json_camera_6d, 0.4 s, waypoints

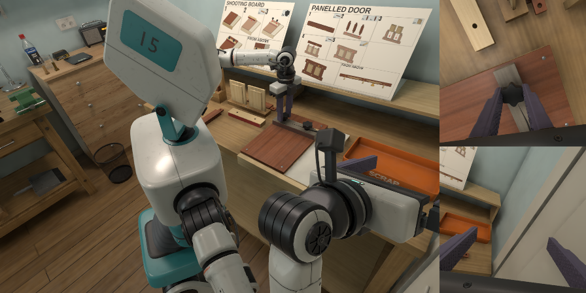R 307 44 388, 87 -16 46, 48 21 -85, 128. L 277 -131 1062, 13 75 65, 83 -44 34, 35. Base. Camera 1562, -13 -75 -65
{"right": {"position": [0.307, 0.044, 0.388], "rotation": [-0.039, -0.964, -0.262, 0.484, 0.211, -0.849], "gripper": 0.128}, "left": {"position": [0.277, -0.131, 1.062], "rotation": [-0.535, -0.496, 0.684, 0.835, -0.436, 0.337], "gripper": 0.035}, "base": [0.000, 0.000, 0.000]}

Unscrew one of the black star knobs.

{"right": {"position": [0.308, 0.044, 0.387], "rotation": [-0.039, -0.964, -0.262, 0.484, 0.211, -0.849], "gripper": 0.128}, "left": {"position": [0.278, -0.132, 1.063], "rotation": [-0.571, -0.476, 0.669, 0.810, -0.457, 0.367], "gripper": 0.051}, "base": [0.000, 0.000, 0.000]}
